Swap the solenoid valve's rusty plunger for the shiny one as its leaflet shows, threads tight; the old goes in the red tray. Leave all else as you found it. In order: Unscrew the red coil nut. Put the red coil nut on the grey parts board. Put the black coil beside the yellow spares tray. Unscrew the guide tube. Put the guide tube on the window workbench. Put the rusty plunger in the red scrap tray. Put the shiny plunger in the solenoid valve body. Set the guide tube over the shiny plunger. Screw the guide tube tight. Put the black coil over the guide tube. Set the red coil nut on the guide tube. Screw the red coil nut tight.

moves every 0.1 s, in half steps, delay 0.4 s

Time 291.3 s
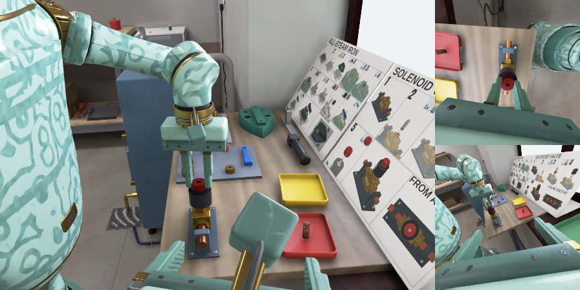C526 R504558309517536592598503481110e428561242 L489588386500600501401500512025e479549455

L498500501500492500500
L498500501500450500500
L498500501502406499500e507476506
L500498500503386501500
L500498500501382502500
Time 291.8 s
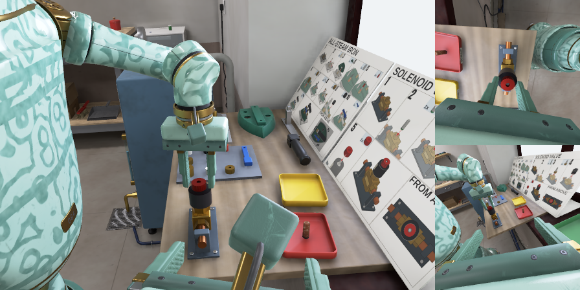C526 R504558309517536592598503481110e428561242 L489588386500600500401500512037e479549455

L500498500500382500500e508470508
L498498501500382500500
L498500501501380502500
L500500500503380501500
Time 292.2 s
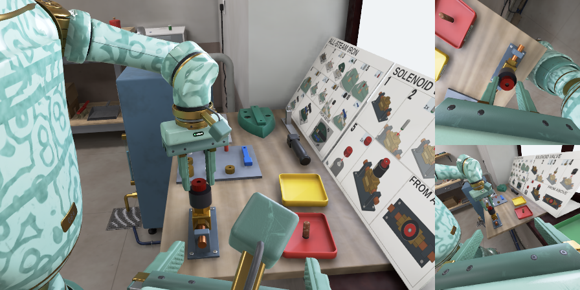C526 R504558309517536592598503481110e428561242 L488588386500600500406500465037e480544456

L500498500503382501500e506470499
L498498501501384502500
L498498501500380500500
L500500500502380499500
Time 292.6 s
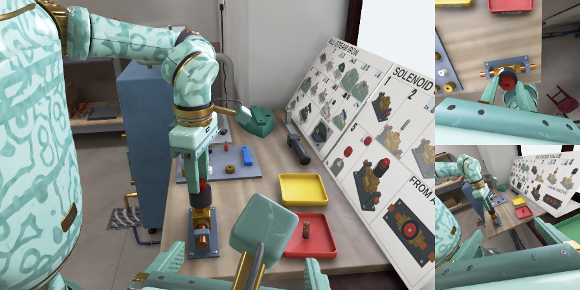C526 R504558309517536592598503481110e428561242 L489588386500600500479500402037e482537458

L500498500503382501500
L500498500501380502500e505476496
L498498501501380502500
L498500501501384502500
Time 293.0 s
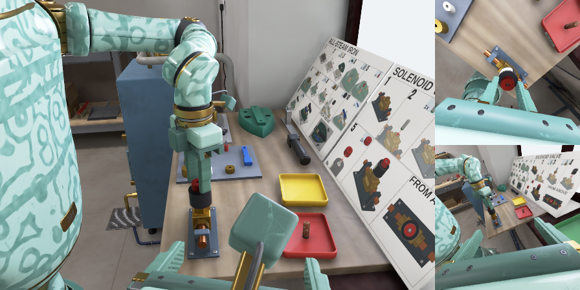C526 R504558309517536592598503481110e427561242 L489588386500600500563500422037e483530458

L500498500500382500500
L500498500502382499500
L498500501503382501500
L498500501501380502500
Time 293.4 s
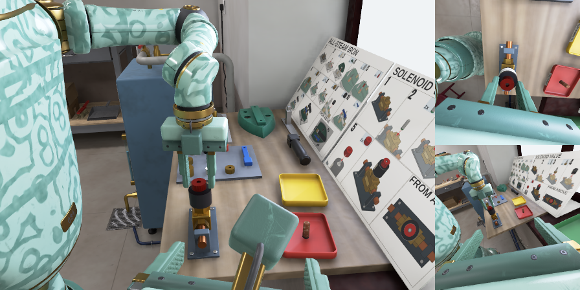C526 R504558309517536592598503481110e428561242 L489588386500600500600500500037e484524457

L500498500500382500500e501476493
L500498500500382500500
L498498501501382502500
L498500501501388502500
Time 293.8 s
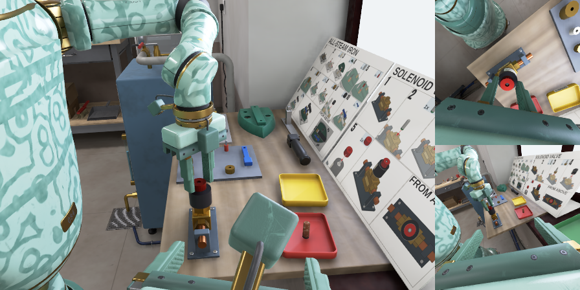C526 R504558309517536592598503481110e428561242 L489588386500600500571499570037e485517456

L500500500500414500500
L500498500500446500463
L498498501500476500500
L497498499500492500500
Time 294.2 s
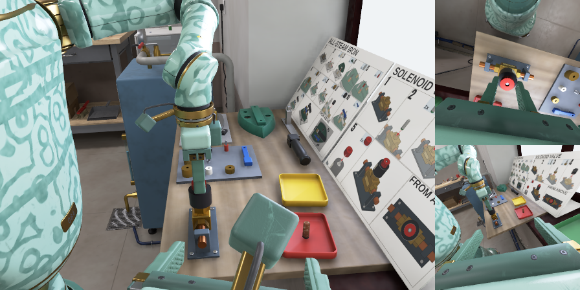C526 R504558309517536592598503481110e428561242 L489588386500600500479500598037e485511454

hold
L497498499500508500500
L497498499500550500500
L497498499500596500500e500530511
